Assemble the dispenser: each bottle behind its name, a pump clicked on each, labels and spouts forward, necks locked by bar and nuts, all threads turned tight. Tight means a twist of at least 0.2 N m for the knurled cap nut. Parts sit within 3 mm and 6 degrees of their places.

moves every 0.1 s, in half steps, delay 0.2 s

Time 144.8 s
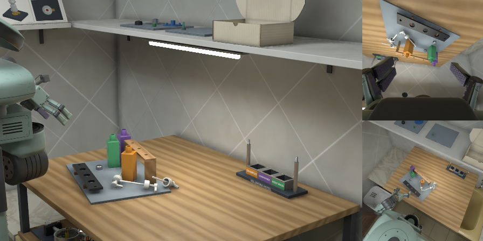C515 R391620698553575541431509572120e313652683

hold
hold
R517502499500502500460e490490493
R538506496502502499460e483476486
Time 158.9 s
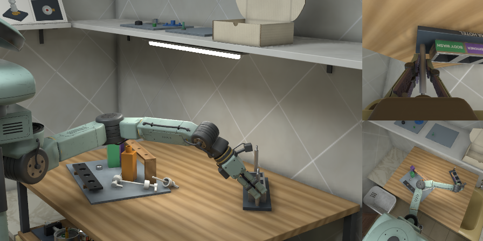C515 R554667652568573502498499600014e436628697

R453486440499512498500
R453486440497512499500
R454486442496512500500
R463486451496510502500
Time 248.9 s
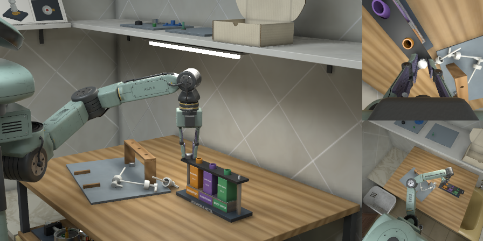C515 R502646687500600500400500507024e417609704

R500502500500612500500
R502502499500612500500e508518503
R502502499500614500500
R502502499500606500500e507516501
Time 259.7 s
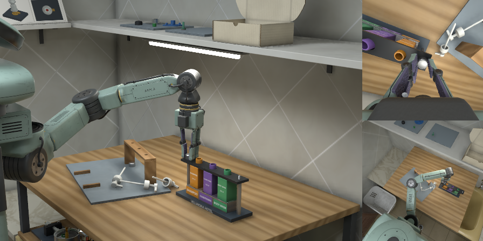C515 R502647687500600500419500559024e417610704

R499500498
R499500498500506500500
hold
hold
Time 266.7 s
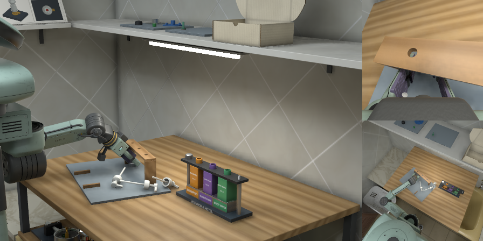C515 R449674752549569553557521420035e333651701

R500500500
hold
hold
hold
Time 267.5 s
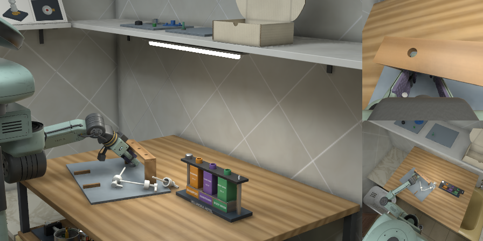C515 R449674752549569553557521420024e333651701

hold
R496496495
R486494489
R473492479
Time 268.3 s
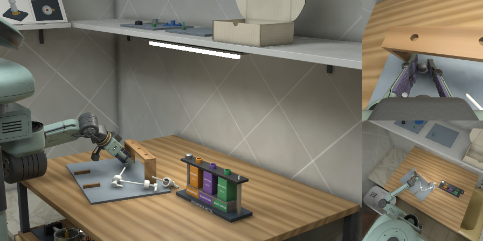C515 R443673748549569553557521421023e328651697

R474506481
R486508489
R490506493
hold
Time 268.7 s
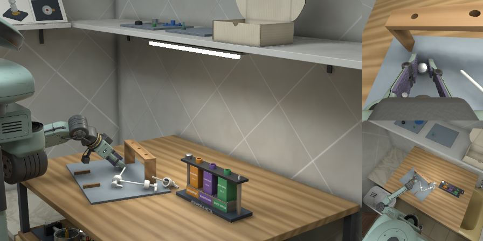C515 R435674742549569553557521420023e320652691

hold
hold
R500500500500500500515
hold
hold
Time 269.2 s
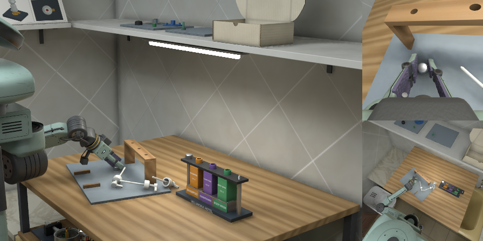C515 R435674742549569553557521420023e319653689

hold
hold
hold
R500494500
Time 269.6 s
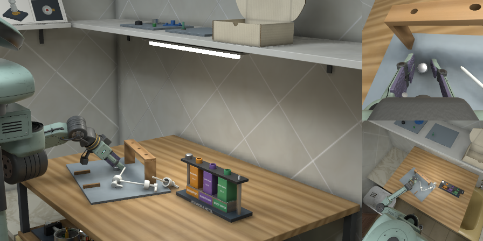C515 R435674742549569553557521420038e319653689

R499486498
R497478497495498504500
R495470498485496511500
R496470502473492519504
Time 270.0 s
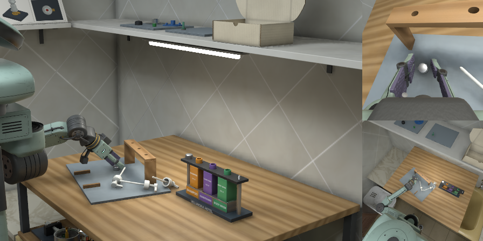C515 R435673742549569553557521420038e319652690

R500476504462490528500e559412557
R502482505457488535500e574408561
R502482505453486537500e587418557
R502482504452486535500e592434548
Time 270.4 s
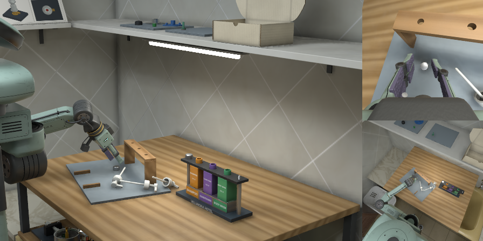C515 R434667742536583541559514420043e326639698

R501482502454488534500e591446540
R501486502465490529500e576456527
R501490502476494520500e550466515
R499494503487496510500e527476506
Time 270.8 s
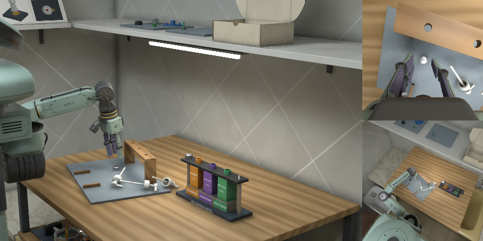C515 R434663743509599511564503423042e345624708

hold
hold
R500502500500500500500
hold
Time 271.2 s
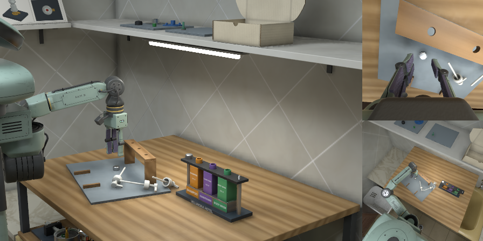C515 R434662743500600500566500425042e352619710

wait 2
R500508500
R500516500
R499530498
R500540500
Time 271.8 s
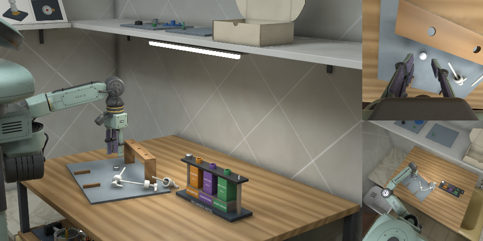C515 R434662743500600500566500425042e352619710

R500548500
R500546500
R500534500e496512500
R500522500
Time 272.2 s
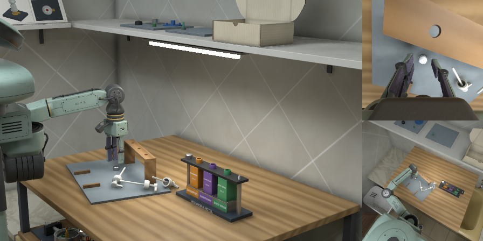C515 R434670743500600500566500425043e351624710

R498508501
hold
hold
R500500500500500500472
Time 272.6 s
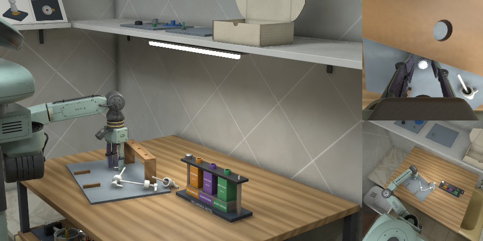C515 R434676743500600500566500425042e351626711

hold
hold
hold
hold
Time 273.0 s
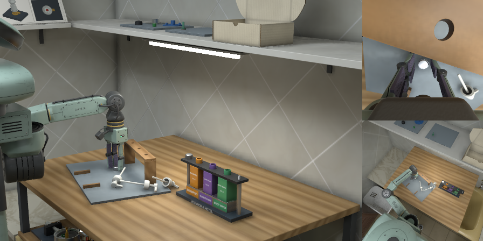C515 R434676743500600500566500425035e351626710

hold
hold
hold
hold
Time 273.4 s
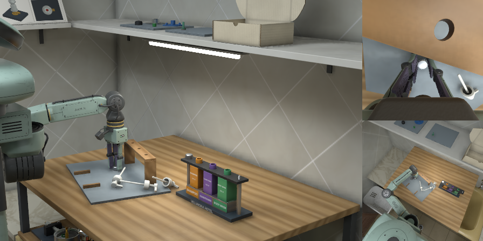C515 R434676743500600500566500425025e351626710

hold
R500490500
R500478500
R501458497
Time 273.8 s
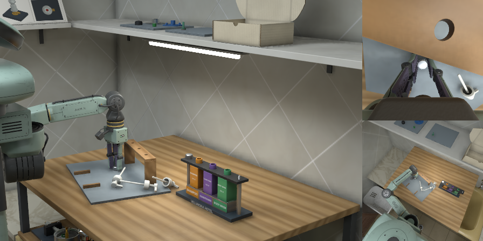C515 R434676743500600500566500425024e351626710

R506442493
R521432479e520454500
R537430466e526428495
R548428452e535428495
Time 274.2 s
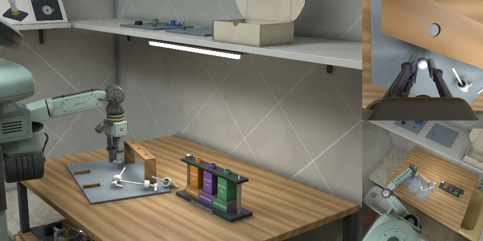C515 R435667742500600500566500425024e352623710

R558428443e543442498
R562434439e550456499
R563442436e555464499
R565452435e555470499
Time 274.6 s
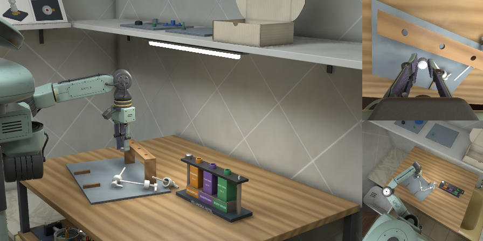C515 R444652733500600500566500425024e359609710

R568460432e561472499
R570472431e563476498
R573480428e571490501
R577490423
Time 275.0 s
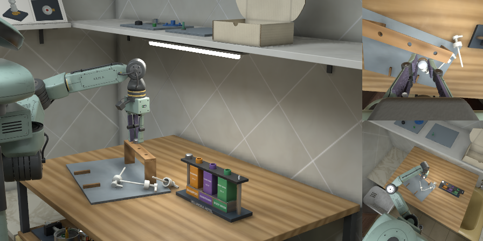C515 R458642719499600500566500425024e371602709

R577498423
R579500423
R577500423e578488484
R577500423e578486478
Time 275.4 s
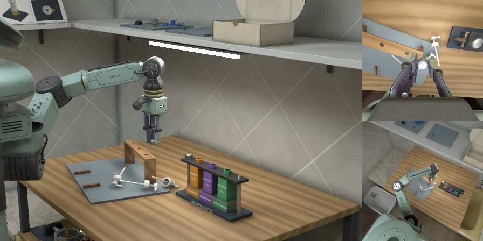C515 R474639703499600500566500425024e387600709

R578500421e582490474
R580500420e585494470
R577500423e583494465
R576500422e585496459
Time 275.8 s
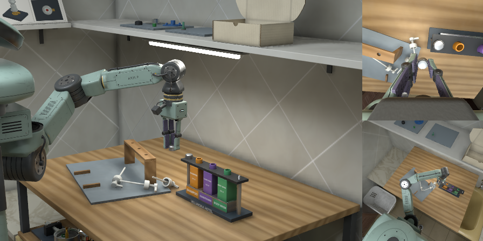C515 R491639686499600500566500425024e405597704

R576500422e582498454
R579500423e583500450
R579500423e584502442
R578500421e580504435
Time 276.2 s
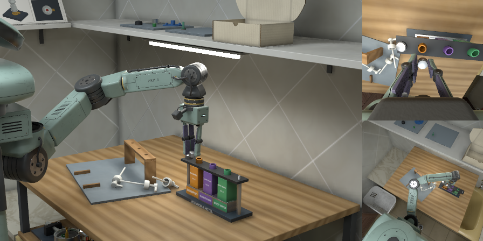C515 R507639669499600500566500425024e424597695

R577500423e576508430
R579500423e576510422
R575500424e571510415
R565506435e558512423
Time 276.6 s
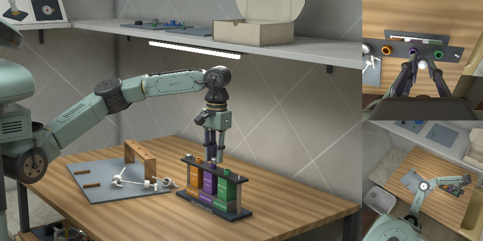C515 R524639652499600500566500425024e441598681

R550512451
R528514474
R510514493
R501508502
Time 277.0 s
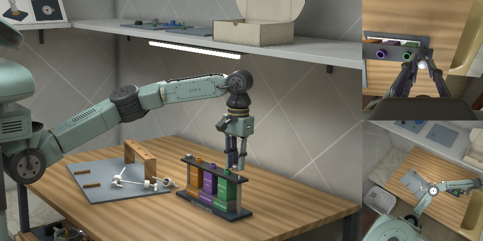C515 R538640638499600500566500425024e455600664

hold
hold
hold
hold
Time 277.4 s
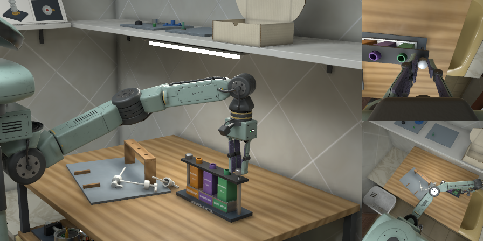C515 R539642637500600500566500425024e456601664

R501500502
R501502502
R501504502
R501506502
R501508502
R501508502
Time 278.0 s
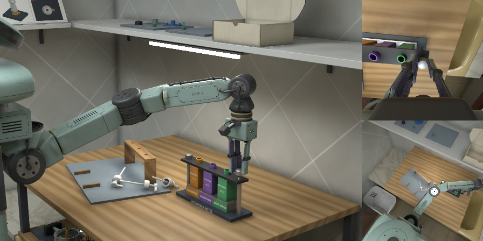C515 R539642637500600500566500425024e456602664

R500508500
R500508500
R500508500
hold
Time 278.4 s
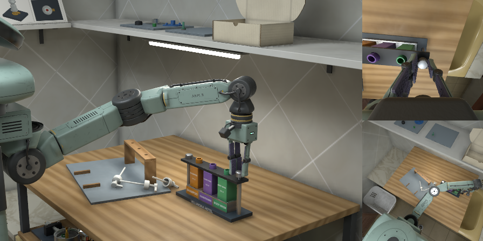C515 R540644637500600500566500425024e456603664

R500498500
hold
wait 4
R500496500500544500500
R500496500500588500500
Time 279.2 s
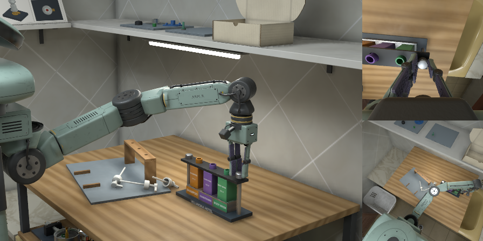C515 R540645637500600500566500425024e456603664

R500496500500606500500e502504499
R499496503500606500500
R499496503500606500500
R499496503500606500500e501504502
